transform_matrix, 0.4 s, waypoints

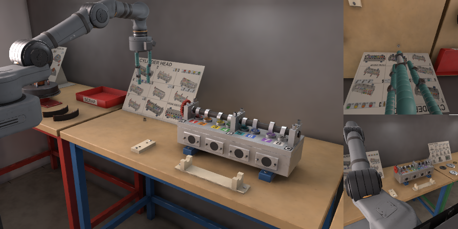R 709 12 1027, 0 -1 -100, -70 71 -1, 40. Base. Camera -324 -922 1359, 76 56 -34, 59 -80 0
matrix: -0.711 -0.703 0.002 0.709 -0.703 0.711 -0.007 0.012 0.003 -0.007 -1.000 1.027; gripper: 0.040
base: 0.000 0.000 0.000

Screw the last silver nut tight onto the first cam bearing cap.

matrix: -0.541 -0.841 0.004 0.715 -0.841 0.541 -0.007 0.012 0.004 -0.007 -1.000 1.013; gripper: 0.024
